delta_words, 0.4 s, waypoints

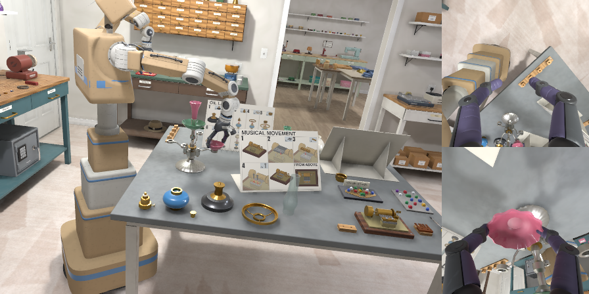R 37 610 1602, -21 96 20, -72 -1 -69, 77, tips 0 -50 146, 0 44 147. L -426 375 2121, -1 100 1, 74 0 68, 45, tips 0 31 146, 0 -30 147. Base. Camera 766, 4 36 93, 99 -10 0

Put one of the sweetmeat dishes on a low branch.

R right 0 tipleft 1 open 8t500495500i500505500 L right 0 tipaway 0 open 1t500500500i500500500 B500500500
